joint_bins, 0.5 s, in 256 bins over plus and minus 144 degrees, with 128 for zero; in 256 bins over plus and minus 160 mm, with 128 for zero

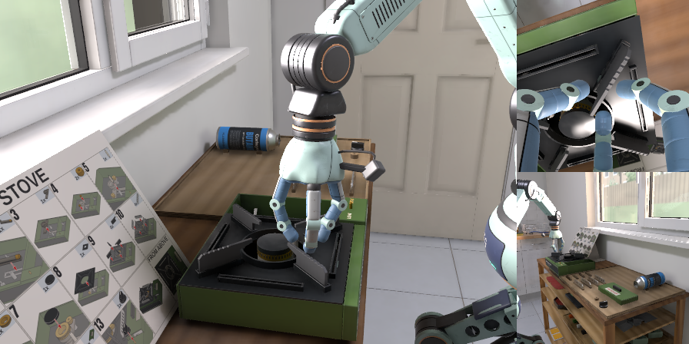R joints -44 25 89 -6 53 4, 379 389 135, 3 10 -100, 73 67 8, 31, tips 0 -24 146, 20 12 147, -20 12 146. Torso joints 167. Base. Camera 293 1041 497, 22 -90 -37, -97 -22 -3

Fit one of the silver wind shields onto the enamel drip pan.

139 119 139 130 126 124 57 128 128 128 128 128 128 128 128 128 128 128 128 128
